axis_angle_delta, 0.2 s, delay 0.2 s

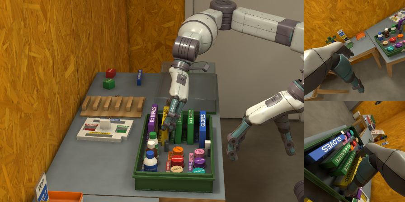R 737 -15 106, 41 -1 -91, 3 100 0, 119, tips 22 -20 149, 29 126 155, 5 136 153. L 543 500 273, 0 0 -100, -100 0 0, 119, tips 21 14 152, 30 -130 154, 6 -130 154. Base. Camera 848 1505 913, -3 -90 -44, -100 5 -2

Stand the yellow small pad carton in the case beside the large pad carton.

right position: 0.1 0.0 -0.2; thumb: 0.0 -0.2 -0.2; index: 0.0 0.2 -0.1; middle: 0.0 0.3 -0.2
base: 0.0 0.0 0.0
